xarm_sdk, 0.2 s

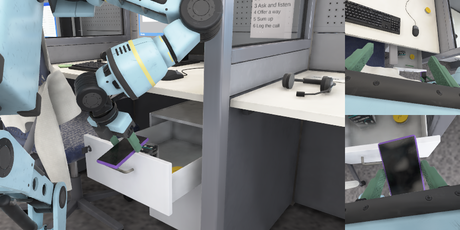R 58 -362 211, 45 -33 -83, -61 -79 -2, 71. L 415 -40 731, 32 -70 -63, -77 -58 26, 110. Camera -755 -415 530, 96 -9 -28, -10 -100 -1
right.set_servo_cartesian([57.9, -362.4, 211.0, -178.6, -34.2, -38.5])
right.set_gripper_position(551)
left.set_servo_cartesian([415.5, -40.2, 730.6, 157.8, -47.0, -36.2])
left.set_gripper_position(850)

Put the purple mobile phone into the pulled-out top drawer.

right.set_servo_cartesian([58.2, -362.0, 204.2, -178.7, -34.2, -38.4])
right.set_gripper_position(475)
left.set_servo_cartesian([415.6, -40.5, 728.8, 158.0, -46.9, -36.4])
